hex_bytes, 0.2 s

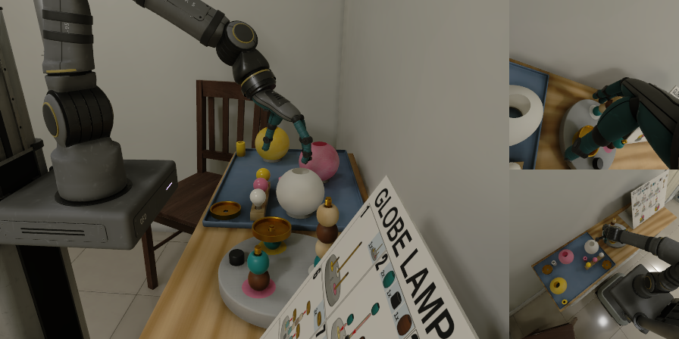R 53 231 659, 0 100 -1, 75 -1 -67, 81, tips 12 -9 104, 18 85 106, 3 88 105. Base. Camera 410, -1 38 93, 100 3 0

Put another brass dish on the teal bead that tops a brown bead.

A337397EC801804652000800800800800800800800800800800800800
